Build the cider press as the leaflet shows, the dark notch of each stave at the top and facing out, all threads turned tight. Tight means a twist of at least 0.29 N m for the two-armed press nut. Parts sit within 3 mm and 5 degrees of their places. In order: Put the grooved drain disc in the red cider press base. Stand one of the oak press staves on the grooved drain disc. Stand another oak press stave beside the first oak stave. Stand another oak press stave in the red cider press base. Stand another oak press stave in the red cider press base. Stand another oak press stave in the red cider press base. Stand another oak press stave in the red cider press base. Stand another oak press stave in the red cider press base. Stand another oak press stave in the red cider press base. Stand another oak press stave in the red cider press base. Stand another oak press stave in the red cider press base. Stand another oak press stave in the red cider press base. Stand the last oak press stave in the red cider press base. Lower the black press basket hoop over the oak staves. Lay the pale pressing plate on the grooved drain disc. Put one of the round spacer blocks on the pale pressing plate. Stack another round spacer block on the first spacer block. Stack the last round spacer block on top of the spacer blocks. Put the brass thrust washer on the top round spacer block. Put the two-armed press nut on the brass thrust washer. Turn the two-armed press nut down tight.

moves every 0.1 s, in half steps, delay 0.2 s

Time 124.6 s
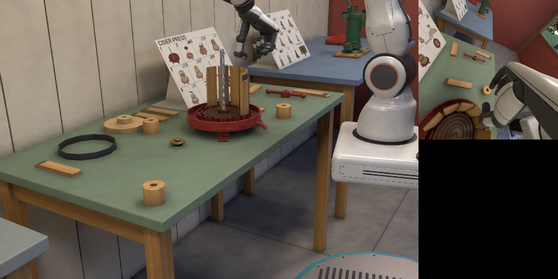C520 R532578666487599501581510558028t523533654i523601657m509562605r486557594l470556585e599486581

R479566594498490493500
R475584580498478487500
R472594569499470481500
R469602556500464477500
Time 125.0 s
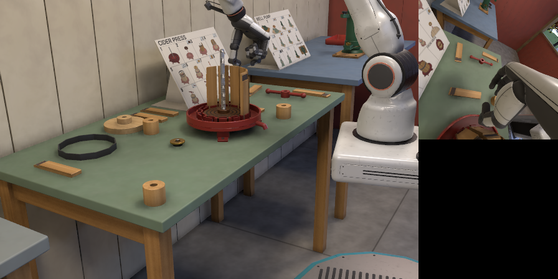C520 R528591688491599495580510558028t523533654i523601657m509562605r486557594l470556585e585494598

R470606545500462477500
R475604536501466482500
R481600528502472486500
R489578516502484492500
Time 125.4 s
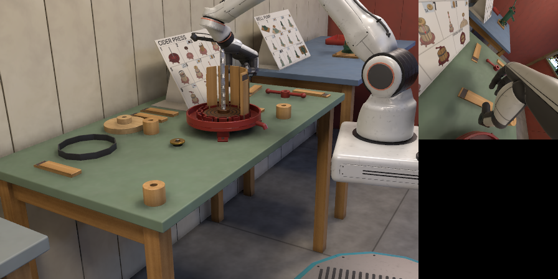C520 R524613700510599491564500577028t523533654i523601657m509562605r486557594l470556585e571508611

R494556505502492499500
R499526498
R501506496
hold
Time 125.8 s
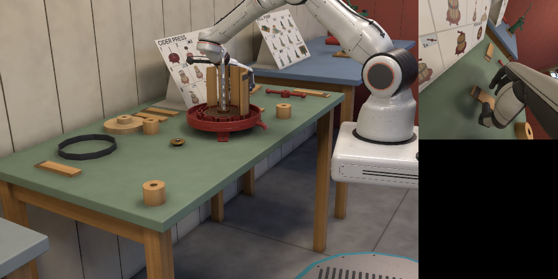C520 R522628704517598492555497583028t523533654i523601657m509562605r486557594l470556585e564517616

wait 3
R501498498
hold
R501498496
hold
R501496498
